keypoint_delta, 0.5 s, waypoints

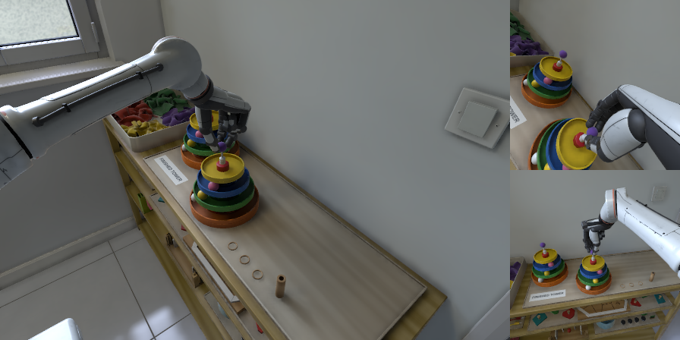R -85 434 683, 1 100 1, 54 -2 84, 14, tips 22 49 176, 34 82 177, 9 86 177, -14 61 80, -31 59 72. Base. Camera 663, 1 61 79, 100 -2 0

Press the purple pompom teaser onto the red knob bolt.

R502496502504500508489501485t503532488i497485494m499483493r500499500l501499501 B500500500
